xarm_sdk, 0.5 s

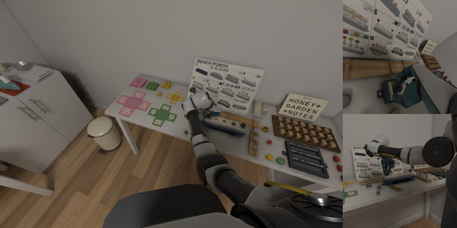R 541 -326 882, 0 0 -100, 31 -95 0, 33, tips 15 23 124, 24 71 125, 7 71 125, -10 40 65, -21 39 59. Base. Camera 71 -16 1517, 63 -11 -77, -17 -99 0
arm.set_servo_cartesian([540.5, -326.0, 881.8, -180.0, 0.3, 18.0])
arm.set_gripper_position(295)
arm.move_thumb(14.8, 22.5, 124.4)
arm.move_index(24.0, 70.7, 125.5)
arm.move_middle(6.7, 70.9, 125.1)
arm.move_ring(-9.8, 40.3, 65.5)
arm.move_little(-21.5, 38.8, 59.3)
base.move(0.0, 0.0, 0.0)

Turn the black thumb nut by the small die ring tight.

arm.set_servo_cartesian([540.2, -326.3, 882.1, -179.9, 0.2, 43.1])
arm.set_gripper_position(298)
arm.move_thumb(15.1, 22.8, 124.4)
arm.move_index(24.0, 70.9, 125.4)
arm.move_middle(6.9, 71.5, 125.4)
arm.move_ring(-9.8, 40.7, 65.1)
arm.move_little(-21.3, 38.9, 59.4)
